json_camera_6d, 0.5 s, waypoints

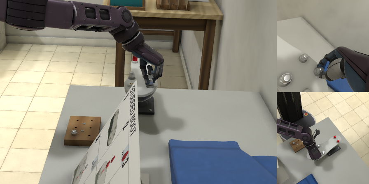R 34 -35 1315, -5 90 43, 100 4 3, 0, tips 4 31 104, 20 48 106, 6 37 59, -8 34 53, -18 33 48. Base. Camera 1499, 4 -90 -43
{"arm": {"position": [0.034, -0.035, 1.315], "rotation": [-0.006, -0.430, 0.903, 0.999, 0.039, 0.025], "gripper": 0.000, "thumb": [0.004, 0.031, 0.104], "index": [0.020, 0.048, 0.106], "middle": [0.006, 0.037, 0.059], "ring": [-0.008, 0.034, 0.053], "little": [-0.018, 0.033, 0.048]}, "base": [0.000, 0.000, 0.000]}

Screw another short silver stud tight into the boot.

{"arm": {"position": [0.034, -0.034, 1.315], "rotation": [-0.005, -0.427, 0.904, 0.999, 0.036, 0.023], "gripper": 0.000, "thumb": [0.017, 0.043, 0.100], "index": [0.015, 0.036, 0.100], "middle": [0.006, 0.037, 0.059], "ring": [-0.008, 0.034, 0.054], "little": [-0.018, 0.033, 0.048]}, "base": [0.000, 0.000, 0.000]}
